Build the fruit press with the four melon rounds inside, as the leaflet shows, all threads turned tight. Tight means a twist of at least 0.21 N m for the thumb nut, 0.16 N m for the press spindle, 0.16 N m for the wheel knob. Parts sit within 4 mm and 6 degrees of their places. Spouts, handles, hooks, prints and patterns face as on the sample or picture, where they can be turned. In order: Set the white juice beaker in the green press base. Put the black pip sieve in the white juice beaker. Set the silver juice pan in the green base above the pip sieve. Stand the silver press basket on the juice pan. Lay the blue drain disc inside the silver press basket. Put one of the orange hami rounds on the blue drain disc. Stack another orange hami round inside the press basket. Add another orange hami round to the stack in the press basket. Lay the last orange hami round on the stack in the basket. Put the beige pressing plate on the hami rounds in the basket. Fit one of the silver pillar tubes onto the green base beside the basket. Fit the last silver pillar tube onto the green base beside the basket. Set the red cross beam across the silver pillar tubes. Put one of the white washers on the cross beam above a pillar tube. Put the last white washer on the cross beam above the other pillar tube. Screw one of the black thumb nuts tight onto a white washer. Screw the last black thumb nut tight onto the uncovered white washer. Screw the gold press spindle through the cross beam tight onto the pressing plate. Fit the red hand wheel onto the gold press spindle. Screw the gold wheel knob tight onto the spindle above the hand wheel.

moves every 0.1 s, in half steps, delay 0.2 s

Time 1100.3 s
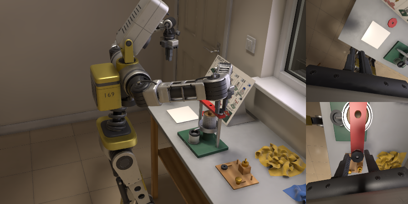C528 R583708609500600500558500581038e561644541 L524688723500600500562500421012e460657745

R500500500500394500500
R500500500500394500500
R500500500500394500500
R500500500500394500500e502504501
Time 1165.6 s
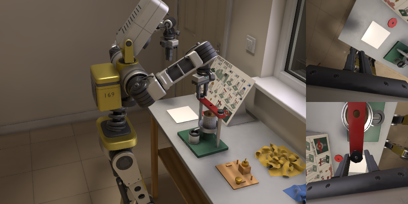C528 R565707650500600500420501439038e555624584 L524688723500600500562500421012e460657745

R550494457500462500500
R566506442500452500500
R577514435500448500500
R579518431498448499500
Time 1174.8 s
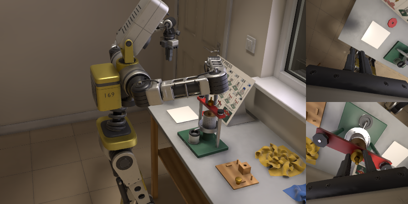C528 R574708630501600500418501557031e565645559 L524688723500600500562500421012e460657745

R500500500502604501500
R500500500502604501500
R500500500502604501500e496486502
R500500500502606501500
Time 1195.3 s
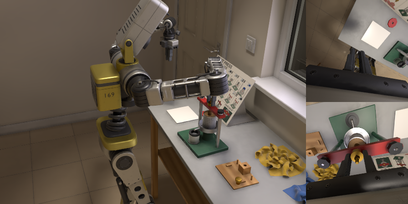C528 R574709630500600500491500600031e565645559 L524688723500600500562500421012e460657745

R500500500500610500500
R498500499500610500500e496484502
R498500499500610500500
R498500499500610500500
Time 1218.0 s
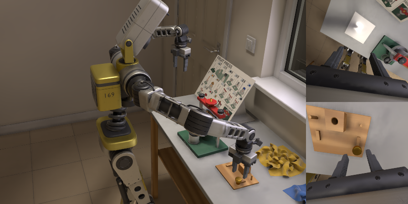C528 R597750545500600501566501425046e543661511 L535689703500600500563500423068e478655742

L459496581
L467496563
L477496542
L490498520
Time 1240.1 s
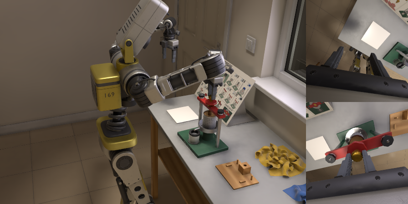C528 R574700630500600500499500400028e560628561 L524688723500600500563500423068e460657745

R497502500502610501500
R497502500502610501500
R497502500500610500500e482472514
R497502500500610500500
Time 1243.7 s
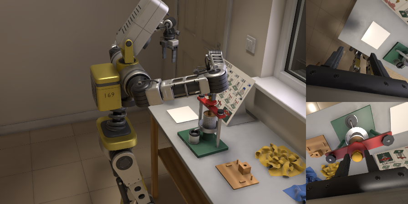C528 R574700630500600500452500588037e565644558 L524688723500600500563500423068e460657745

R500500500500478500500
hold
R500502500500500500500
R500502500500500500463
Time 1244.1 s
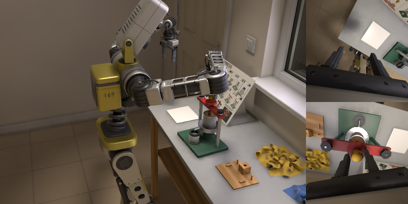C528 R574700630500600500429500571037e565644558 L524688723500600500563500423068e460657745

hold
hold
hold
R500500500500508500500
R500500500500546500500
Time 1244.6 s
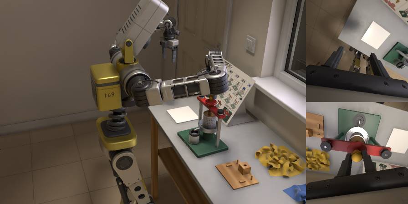C528 R574700630500600500429500571028e565644558 L524688723500600500563500423068e460657745

R500500500500586500500
R500500500500602500500
R500500500500606500500e496484502
R500500500500606500500
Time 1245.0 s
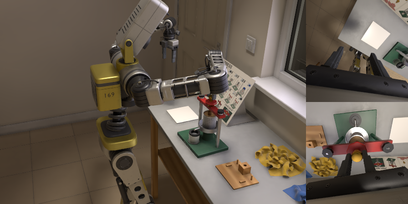C528 R574701630500600500466500594028e565643558 L524688723500600500563500423068e460657745

R500500500500606500500
R500500500500606500500
R500500500500608500500e494480501
R498500499500608500500
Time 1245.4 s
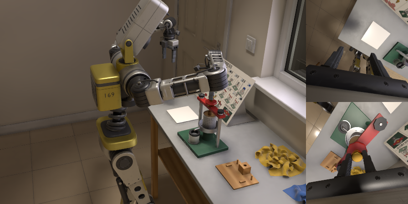C528 R574701630500600500544500590028e564640559 L524688723500600500563500423068e460657745

R498500499500606500500
R498500499500606500500
R498500499500606500500
R498500499500606500500e492478504
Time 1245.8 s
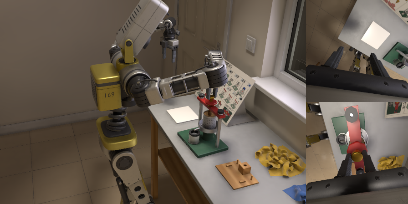C528 R574701630500600500598500520028e563637559 L524688723500600500563500423068e460657745

R498500499500608500500
R498500499499608502500
R498500499499606502500
R498500499500606500500
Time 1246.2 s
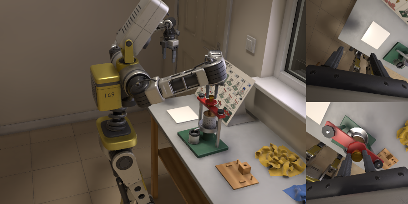C528 R574701630500600500587500451028e562633560 L524688723500600500563500423068e460657745

R498500499500606500500e489476505
R498500499500606500500
R498500499500606500500
R498500499500606500500
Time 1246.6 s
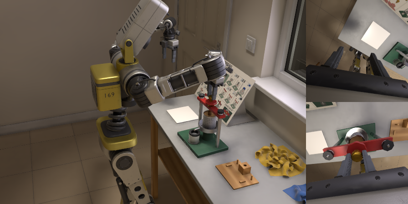C528 R574701630500600500525500403028e560628561 L524688723500600500563500423068e460657745

R498500499500608500500
R497500500502608501500e487474511
R497500500500606500500
R497500500500606500500
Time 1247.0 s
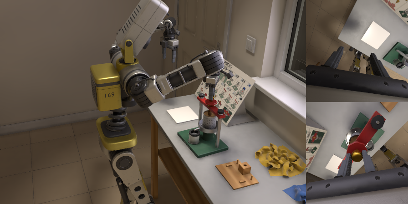C528 R574701630500600500447500415028e557624563 L524688723500600500563500423068e460657745

R497500500500600500510
R498500499500562500509
hold
hold
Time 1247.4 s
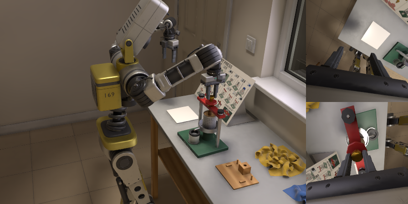C528 R574701630500600500404500473038e555619566 L524688723500600500563500423068e460657745

R502500501500492500500
R499500502500456500500
R500500500500418500500
R500500500500400500500
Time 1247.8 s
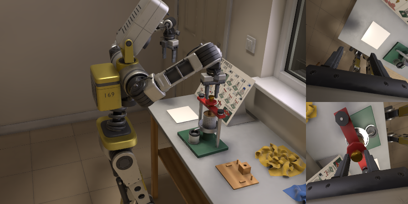C528 R574701630500600500405500470037e555620565 L524688723500600500563500423068e460657745

R500500500500396500500
R500500500500396500500e510520490
R500500500500396500500
R500500500500396500500
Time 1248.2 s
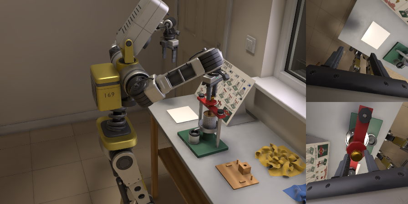C528 R574701630500600500450500413037e558625562 L524688723500600500563500423068e460657745

R502500501500396500500
R500500500500396500500
R500500500500398500500e506516495
R500500500500398500500
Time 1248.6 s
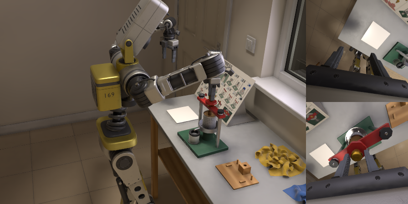C528 R574701630500600500527500404037e561631561 L524688723500600500563500423068e460657745

R500500500500396500500
R500500500500396500500
R500502500500396500500e505514496
R500500500500396500500
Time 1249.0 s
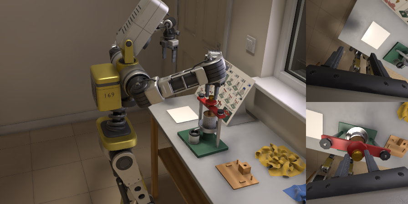C528 R574701630500600500587500451037e562635560 L524688723500600500563500423068e460657745

R500500500500396500500
R500500500500396500500
R500500500500396500500e504512498
R500500500500396500500
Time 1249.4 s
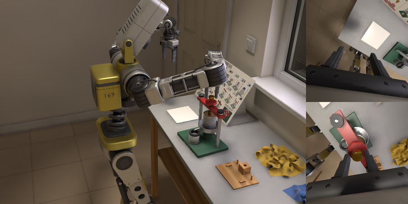C528 R574701630500600500596500527037e563638559 L524688723500600500563500423068e460657745

R500500500500398500500
R500500500500398500500
R500500500500396500500e503508500
R500502500500396500500
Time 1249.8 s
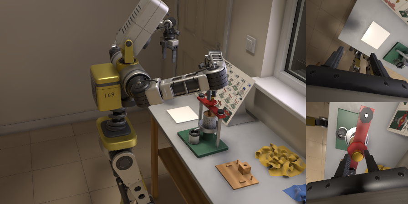C528 R574701630500600500540500592037e564641558 L524688723500600500563500423068e460657745

R500500500500404500500
R500500500500440500500
R500500500498478499500
hold
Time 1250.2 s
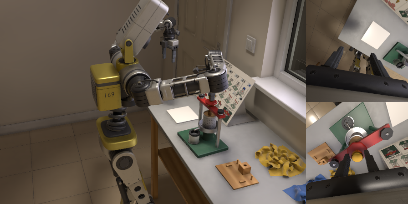C528 R574701630500600500479500598037e565643558 L524688723500600500563500423068e460657745

hold
R500500500500502500463
hold
hold
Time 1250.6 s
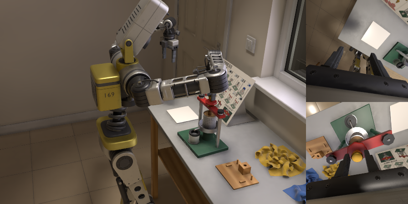C528 R574701630500600500475500597037e565643558 L524688723500600500563500423068e460657745

hold
R500500500502508501500
R500500500502546501500
R500500500500586500500
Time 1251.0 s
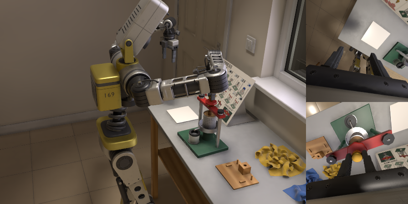C528 R574701630500600500476500597028e565643558 L524688723500600500563500423068e460657745

R500500500500606500500e496484499
R500500500500610500500
R501500498500610500500
R501500498500608500500e494482501
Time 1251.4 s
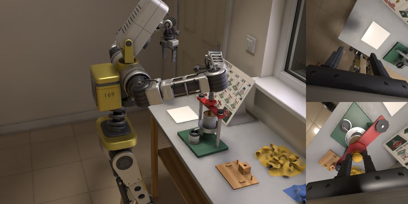C528 R574701630500600500548500588028e564640559 L524688723500600500563500423068e460657745

R501500498500608500500
R500500497500610500500
R500500497500610500500
R500500497500610500500
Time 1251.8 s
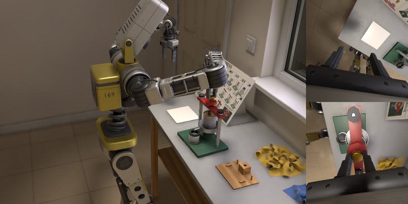C528 R574701630500600500597500524028e563637559 L524688723500600500563500423068e460657745

R500500497498610499500e492478504
R498500499497610500500
R498500499499610502500
R497500498500608500500
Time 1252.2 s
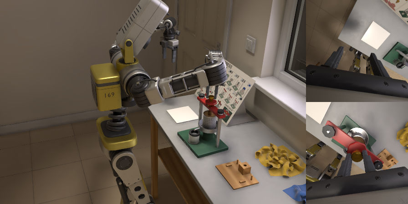C528 R574701630500600500583500444028e562634560 L524688723500600500563500423068e460657745

R497500498500608500500e490476507
R497500498499606502500
R497500498499594502500
R496500499499578502500
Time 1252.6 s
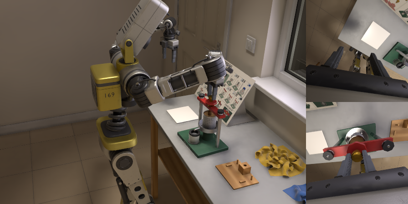C528 R574701630500600500516500401028e560629561 L524688723500600500563500423068e460657745

R497500500499572502500
R497500500499570502500
R497500500500570500500
R497500500500566500500e490480507
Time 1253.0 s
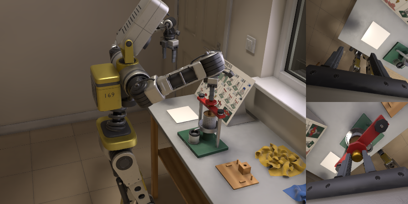C528 R574701630500600500466500406028e559626562 L524688723500600500563500423068e460657745

R497500500499542502500
R500500500500518500500
hold
R501500498500502500500
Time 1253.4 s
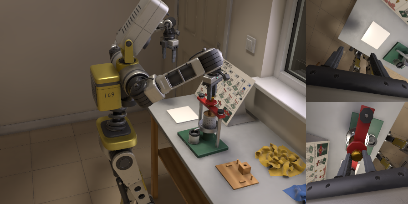C528 R574701630500600500435500424029e557624563 L524688723500600500563500423068e460657745

R501500498500502500510
R501500498500502500509
hold
hold
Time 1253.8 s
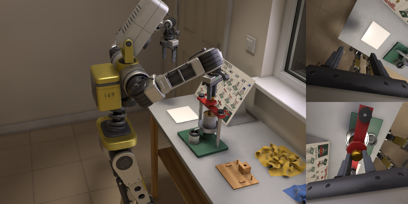C528 R574701630500600500433500425037e557624563 L524688723500600500563500423068e460657745

hold
hold
R500482500
R496464499500500500540
R482452494500500500540
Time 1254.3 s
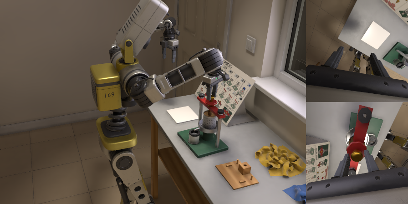C528 R574701630500600500433500426037e557623563 L524688723500600500563500423068e460657745

R462446488500498500540
R441440480500500500510
R424434475
R420436474
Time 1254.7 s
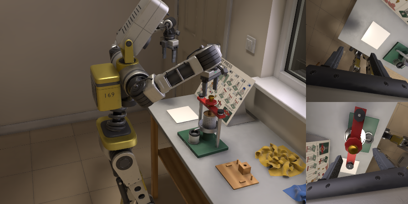C528 R568689628500600500434500425081e553617558 L524688723500600500563500423068e460657745

R424444475
R441458480
R459472485
R479486492
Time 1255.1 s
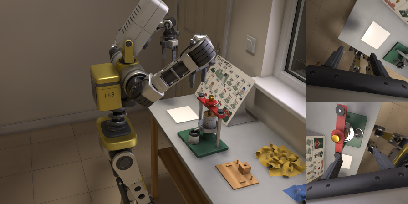C528 R552676622501600500433501426081e545610551 L524688723500600500563500423068e460657745

hold
hold
hold
hold
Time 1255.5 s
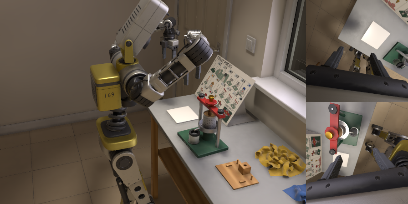C528 R548674621500600500433500426081e544609549 L524688723500600500563500423068e460657745

hold
hold
hold
hold
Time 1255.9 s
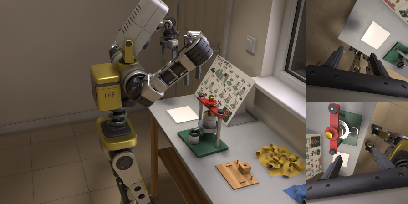C528 R548674621500600500433500426081e544609549 L524688723500600500563500423068e460657745

hold
hold
hold
hold
